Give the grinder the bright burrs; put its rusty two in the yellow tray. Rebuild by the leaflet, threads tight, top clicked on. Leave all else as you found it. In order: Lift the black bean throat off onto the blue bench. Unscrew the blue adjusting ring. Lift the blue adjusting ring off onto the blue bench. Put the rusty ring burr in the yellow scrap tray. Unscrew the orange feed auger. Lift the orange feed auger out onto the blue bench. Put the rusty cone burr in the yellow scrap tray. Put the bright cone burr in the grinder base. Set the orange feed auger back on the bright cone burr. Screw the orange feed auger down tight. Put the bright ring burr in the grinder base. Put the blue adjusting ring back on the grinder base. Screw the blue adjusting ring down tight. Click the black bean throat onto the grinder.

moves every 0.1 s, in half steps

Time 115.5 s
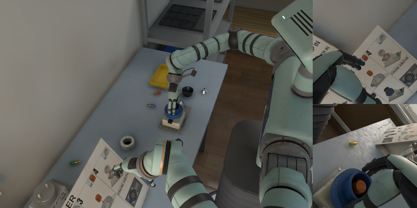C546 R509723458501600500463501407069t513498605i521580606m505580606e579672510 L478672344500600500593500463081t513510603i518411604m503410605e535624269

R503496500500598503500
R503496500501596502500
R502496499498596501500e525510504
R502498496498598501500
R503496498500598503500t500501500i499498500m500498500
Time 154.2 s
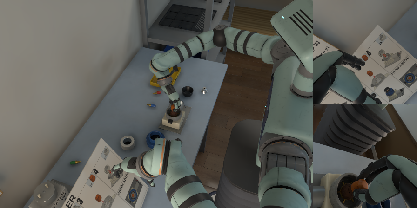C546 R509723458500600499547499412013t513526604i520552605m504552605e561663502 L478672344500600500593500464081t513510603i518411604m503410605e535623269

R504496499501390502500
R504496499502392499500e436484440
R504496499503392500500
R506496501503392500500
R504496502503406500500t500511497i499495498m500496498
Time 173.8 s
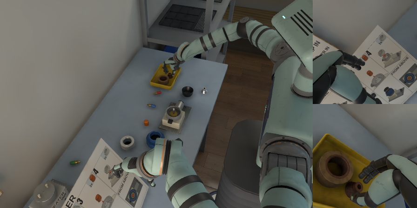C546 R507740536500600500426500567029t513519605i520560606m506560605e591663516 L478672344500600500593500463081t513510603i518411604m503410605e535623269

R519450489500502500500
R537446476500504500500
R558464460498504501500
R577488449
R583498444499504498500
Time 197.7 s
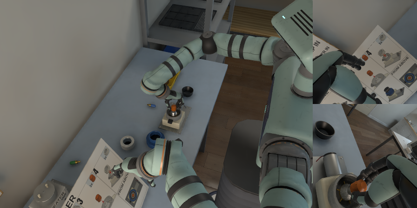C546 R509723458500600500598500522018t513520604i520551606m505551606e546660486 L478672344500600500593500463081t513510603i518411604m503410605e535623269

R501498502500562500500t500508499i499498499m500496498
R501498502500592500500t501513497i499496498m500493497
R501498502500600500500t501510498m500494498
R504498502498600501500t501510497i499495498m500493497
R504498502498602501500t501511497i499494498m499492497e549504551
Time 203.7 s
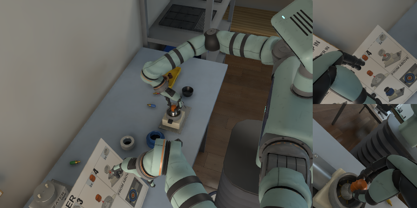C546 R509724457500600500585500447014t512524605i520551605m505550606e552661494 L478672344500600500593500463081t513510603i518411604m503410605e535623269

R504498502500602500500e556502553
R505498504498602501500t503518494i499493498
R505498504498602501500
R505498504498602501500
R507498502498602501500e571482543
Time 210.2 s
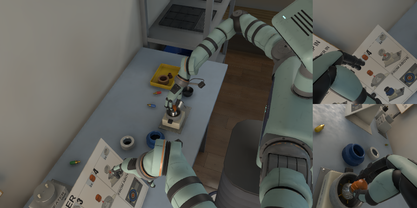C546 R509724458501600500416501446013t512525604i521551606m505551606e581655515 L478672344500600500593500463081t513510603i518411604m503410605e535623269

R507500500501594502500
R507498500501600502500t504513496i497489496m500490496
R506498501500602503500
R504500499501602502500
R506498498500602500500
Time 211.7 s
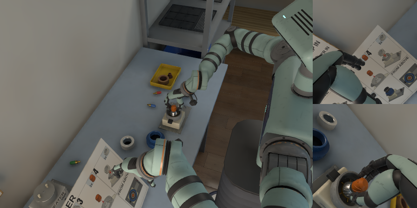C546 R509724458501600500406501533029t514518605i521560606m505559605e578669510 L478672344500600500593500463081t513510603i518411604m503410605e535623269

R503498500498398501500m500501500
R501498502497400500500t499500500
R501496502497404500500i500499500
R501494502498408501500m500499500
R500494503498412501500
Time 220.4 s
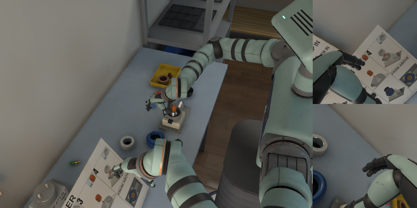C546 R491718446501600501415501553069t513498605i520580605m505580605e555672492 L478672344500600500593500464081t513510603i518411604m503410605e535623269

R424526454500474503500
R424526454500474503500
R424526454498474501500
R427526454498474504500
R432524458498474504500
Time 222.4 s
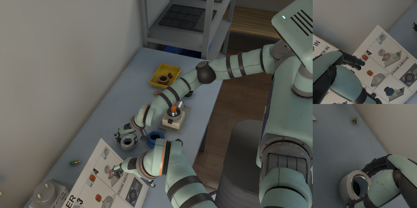C546 R458742426500600500402500518058t513503605i520573605m505574605e541679462 L478672344500600500593500463081t513510603i518411604m503410605e535623269

Rt500504500m500495500
Rt500502500i500498500m500499499
R503496500500498500500t500510500i500493500m500495499
Rt501518499i500490500m500491499
Rt501521498i499490499m500490498
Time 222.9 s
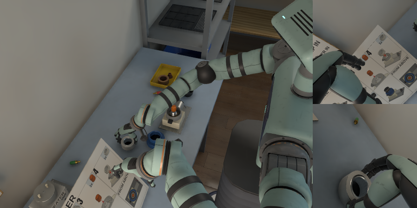C546 R458742426500600500401500516054t513505605i520571605m505572605e541679463 L478672344500600500593500463081t513510603i518411604m503410605e535623269

Rt501522498i499489499m500489498
hold
R504494502i499489499
R504482502
R504466502498498501500
R517446510498496501500
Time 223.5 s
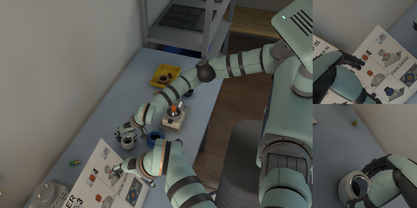C546 R458739426500600500401500516052t513505605i520570605m505571605e541678465 L478672344500600500593500463081t513510603i518411604m503410605e535623269

R533432518500496500500
R554438533500496500500
R572452544500496500500e537480585
R582458549499496498500
R582460549500496497500
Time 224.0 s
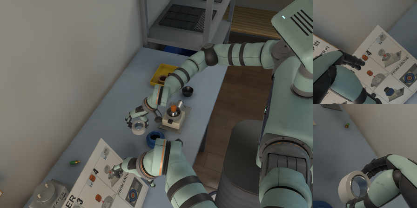C546 R473724435499600500401499512052t513505605i520570605m505570605e549672486 L478672344500600500593500463081t513510603i518411604m503410605e535623269

R582460549500496497500
R581460550500496497500
R581460550499496498500
R582460549499494498500
R580462548
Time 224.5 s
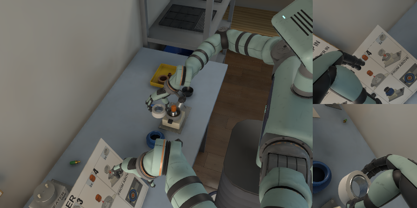C546 R494714449499600500400499507052t513505605i520570605m505570605e566666505 L478672344500600500593500463081t513510603i518411604m503410605e535623269

R573466543500496497500
R560478535500496497500
R544494527500496497500
R527514517500496497500
R513526508500496500500
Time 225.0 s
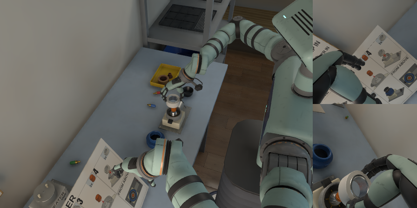C546 R508711458500600500400500503052t513505605i520570605m505570605e580661513 L478672344500600500593500463081t513510603i518411604m503410605e535623269

R507530502500496500500
R503530500499496498500
R502528499500496500500
R503528500500496500500
R503524500500496500500
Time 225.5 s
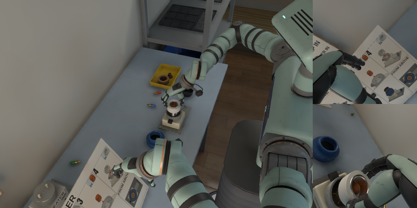C546 R509720458500600500400500499052t513505605i520570605m505570605e582666513 L478672344500600500593500463081t513510603i518411604m503410605e535623269

R503518500
R503508500
hold
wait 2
R502498499
R500500497
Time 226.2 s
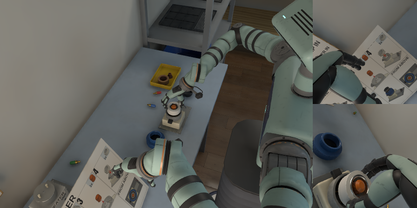C546 R509723458500600500400500498052t513505605i520570605m505570605e583668513 L478672344500600500593500463081t513510603i518411604m503410605e535623269

R502502499
R503506500
R503508500
R503508500e497500500
R502506499
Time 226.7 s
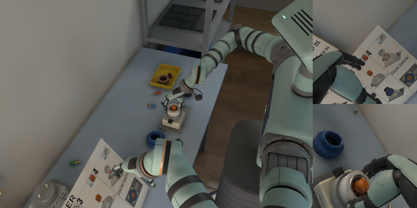C546 R509725458500600500400500498052t513505605i520570605m505570605e582669512 L478672344500600500593500463081t513510603i518411604m503410605e535623269

R502506499
R503508500
R503508500
R503504500
hold
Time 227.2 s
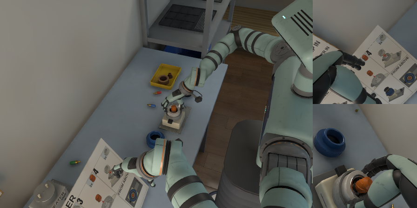C546 R509728458500600500400500498052t513505605i520570605m505570605e582671512 L478672344500600500593500463081t513510603i518411604m503410605e535623269

hold
R502500499t501516499i499492500m500493499
R502500499500498500500t500505500i500498500m500498500
Rt500499500i500501500m500501500
Rt500499500i500501500m500501500
Rt500498500i500502500m500502500
Rt500498500i500503500m500503500
R503498500t500494500i500508500m500509500
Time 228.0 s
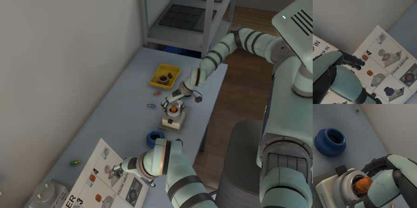C546 R509728458500600500400500498058t512502605i520573605m505573605e582671512 L478672344500600500593500463081t513510603i518411604m503410605e535623269

Rt500494500i500508500m501511500
Rt500497500
R502494499500498500500i500502500m500502500
R502482499500490500500m500499500
R503466500501482502500m500498500
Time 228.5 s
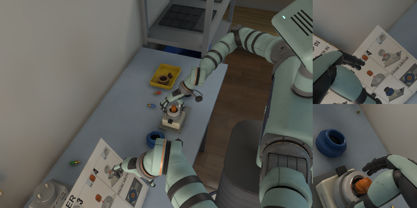C546 R508727457500600500400500494071t512497605i520581605m505582605e582669512 L478672344500600500593500463081t513510603i518411604m503410605e535623269

R504454502500474500500
R501446502500466500500t500501500i500499500m500498500
R499450498500464500500t500505500i500497500m500497500
R497460492500464500500t500501500i500499500m500499500
R489476481498464501500
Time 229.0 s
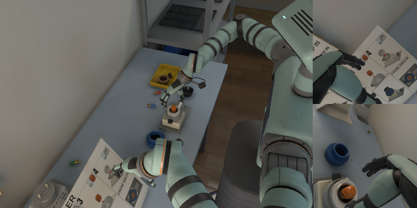C546 R508716457500600501405500468066t513500605i520579605m505579605e583658515 L478672344500600500593500463081t513510603i518411604m503410605e535623269

R479492471497464500500
R475504466500464500500
R474512464500464500500
R476516463500464500500
R476516463500464500500
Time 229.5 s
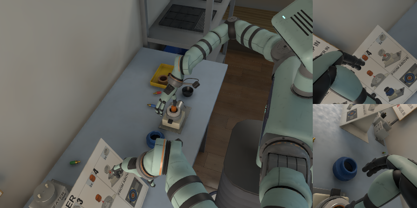C546 R502716449500600500422500437068t512499605i520580605m505579605e573660510 L478672344500600500593500464081t513510603i518411604m503410605e535623269

R477516465500464500500
R477516465501464502500
R475516466501464502500
R475516466498464501500
R478514466498464501500
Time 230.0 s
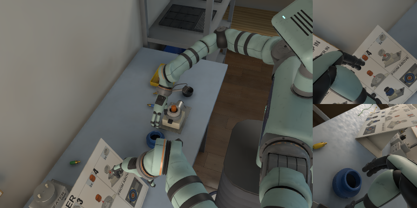C546 R495722439500600500448500414068t512499605i520580605m505579605e561666501 L478672344500600500593500464081t513510603i518411604m503410605e535623269

R480512470501464502500
R484510475501464502500
R487508479500466500500
R491504484500474500500
R495502489500482503500
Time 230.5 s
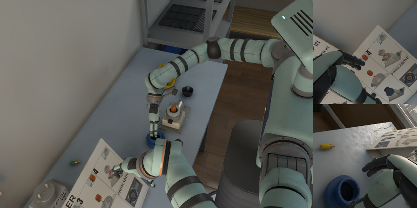C546 R489725431500600500482500402068t512499605i520580605m505579605e552671491 L478672344500600500593500463081t513510603i518411604m503410605e535623269

R498500494
R502498499500498500500
hold
hold
R502516503
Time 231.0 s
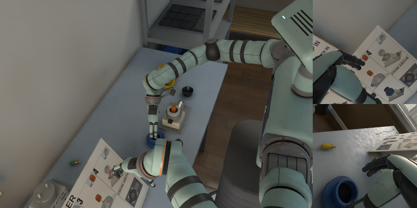C546 R488726430500600500486500401068t512499605i520580605m505579605e551671489 L478672344500600500593500463081t513510603i518411604m503410605e535623269

R502534503
R501540502
R501540502t500502500i500497500m500497500
R503534500t500504500i500495500m500495500
R503526500i500495500m500495500
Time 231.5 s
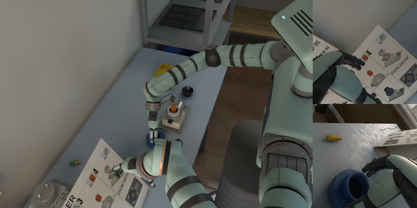C546 R488736430500600500486500401065t512500605i520578605m505578605e552677486 L478672344500600500593500464081t513510603i518411604m503410605e535623269

R503514500t500504500i500495500m500495500
Rt500504500i500495500m500495500
Rt500504500i500495500m500495500
R502496503500498500500t500504500i500495500m500495500
Rt500499500i500495500m500498500
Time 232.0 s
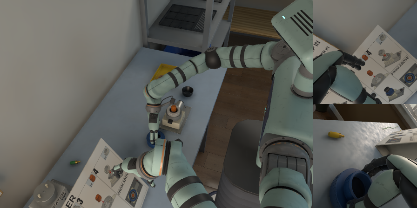C546 R488739430500600500486500401053t512505605i520571605m505571605e552679485 L478672344500600500593500463081t513510603i518411604m503410605e535623269

R503496500t500505500i500498500m500498500
Rt501516499i499495500m500494499
Rt502526497i499491499m500490498
R503494500t502526497i499489499m500489498e496492501
R503482500500492500500t502526496i499486498m500486497
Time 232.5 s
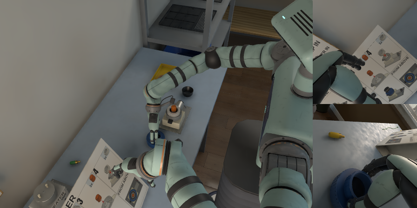C546 R488738430500600500486500401049t513508605i520569605m505570605e552678486 L478672344500600500593500463081t513510603i518411604m503410605e535623269

R504468502500480500500
R511446509500472500500
R520430520500468500500
R535430539500464500500
R547434555500464500500
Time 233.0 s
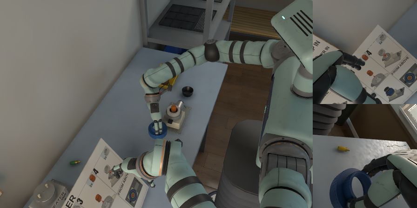C546 R492724435499600500512500401049t513507605i521569605m506569605e551670489 L478672344500600500593500463081t513510603i518411604m503410605e535623269

R553438563500464500500
R554440564500464497500
R552442561500464497500
R550448558500462497500
R543462548500462497500
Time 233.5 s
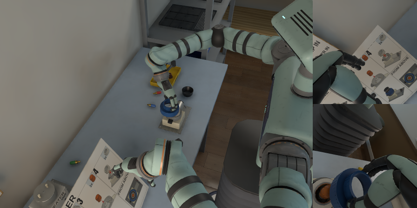C546 R506709452499600500545500411049t513507605i521569605m506569605e559661500 L478672344500600500593500463081t513510603i518411604m503410605e535623269

R534480537500464497500
R522504524500464497500
R511522512502464499500
R505530504502464499500
R504530499500464500500
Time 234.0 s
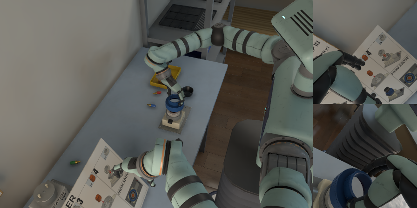C546 R510711457500600500573500431049t513507605i521569605m506569605e557660499 L478672344500600500593500463081t513510603i518411604m503410605e535623269

R504528499500464500500
R503528500501466502500
R503524500501474502500
R503518500500482500500
R503508500
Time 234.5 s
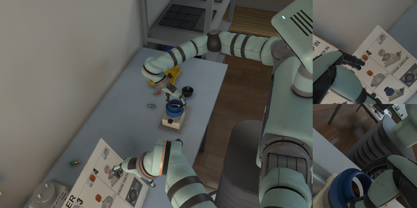C546 R510719457500600499589500454049t513507605i521569605m506569605e553664494 L478672344500600500593500463081t513510603i518411604m503410605e535623269

hold
hold
R501498502
R501500502
R501504502
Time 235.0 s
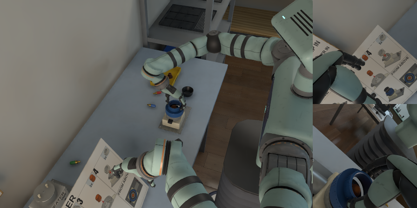C546 R510720457500600499589500455049t513507605i521569605m506569605e553665494 L478672344500600500593500463081t513510603i518411604m503410605e535623269

R501508502
R503510500
R503510500501506502500
R503508500501542502500
R501506502500582500500e540510535
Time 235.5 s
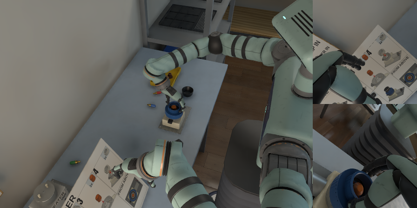C546 R510722457499600501577502436049t512506605i521567605m506568605e555667495 L478672344500600500593500463081t513510603i518411604m503410605e535623269

R501504502499598498500
R503502500497602500500
R503500500498604501500
R503498500498602501500
R501500502498602501500
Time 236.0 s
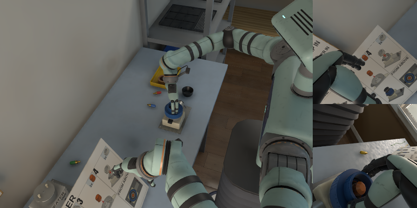C546 R509723457500600500491500400049t511506605i520567605m506568605e572669508 L478672344500600500593500463081t513510603i518411604m503410605e535623269

R502500503498604501500
R502500503501604502500
R504500505501602502500
R505500504500600500500
R505502504500600500500
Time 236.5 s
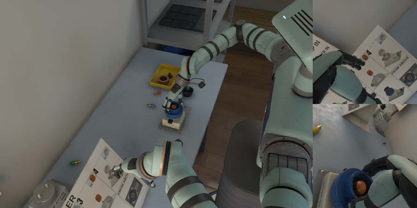C546 R509723457501600500413501450049t512508605i521568605m506569605e585666514 L478672344500600500593500464081t513510603i518411604m503410605e535623269

R505500504500602503500
R505500504500604503500
R505500504500604500500
R505500504502604499500
R507500502502604499500t500524495i498485498
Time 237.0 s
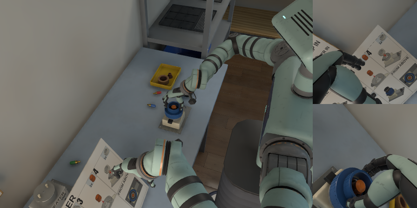C546 R509723458500600499411500545049t514508605i521569605m506569605e579677508 L478672344500600500593500464081t513510603i518411604m503410605e535623269

R507500502502596499500
R506498501503558500500
R506498501
hold
hold
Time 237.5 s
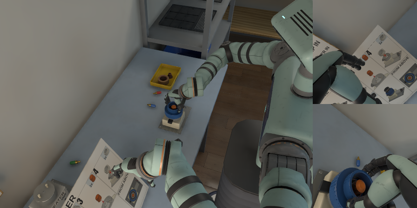C546 R509723458499600501432499573049t514507604i521569605m506569605e571683500 L478672344500600500593500463081t513510603i518411604m503410605e535623269

R503496500500500500500
hold
Rt499525496i498486498
hold
R503496500500500500500
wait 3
Rt498524497i499487499m500488498
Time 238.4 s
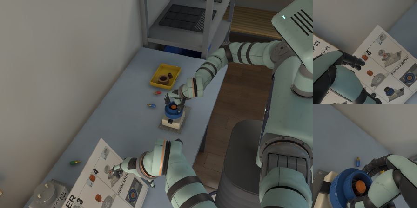C546 R509723458499600501432498573049t513507604i520568605m506569605e571683500 L478672344500600500593500463081t513510603i518411604m503410605e535623269

R507498502t499512499i499494499m500494499
R508500504498500497500t501500500i500501500m499500500
Rt500499500m500501500
R507498502497492500500t500498500i500501500m500501500
R507498502498456501500t499498500i499502500m500502500
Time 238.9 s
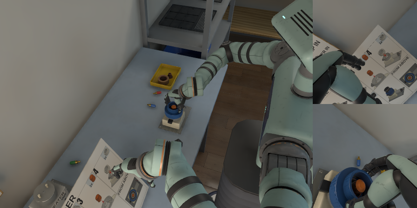C546 R509723458500600500431500572053t514505604i521570605m506571605e572682501 L478672344500600500593500464081t513510603i518411604m503410605e535623269

R504498502500418500500t499497500i499503500m500503500
R503498500500402500500t499493500i499508500m500509500
R503498500500398500500i500509500m500510500
R503496500498396501500t500497500i500506500m500510500
R502498499497396500500i500501500m500507500
